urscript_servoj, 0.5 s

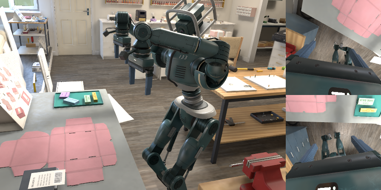R joints 130 30 -99 95 -55 98 -114, 403 -104 347, 0 0 -100, 0 -100 0, 110. L joints 130 37 -115 68 -62 102 -153, 520 285 346, 0 0 -100, 0 -100 0, 110. Torso joints 387. Base. Camera 981 1041 688, -49 -78 -39, -86 52 5
servoj([2.2665, 0.5186, -1.7209, 1.6611, -0.9536, 1.7189, -1.9980]) # right
rq_move(0) # right
servoj([2.2645, 0.6502, -2.0071, 1.1900, -1.0773, 1.7856, -2.6678]) # left
rq_move(0) # left
set_torso([0.387])
set_base([0.000, 0.000, 0.0000])

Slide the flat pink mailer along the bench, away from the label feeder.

servoj([2.2664, 0.5201, -1.7211, 1.6611, -0.9537, 1.7195, -1.9991]) # right
servoj([2.2645, 0.6488, -2.0068, 1.1892, -1.0769, 1.7859, -2.6670]) # left
set_base([0.013, 0.076, -0.1121])
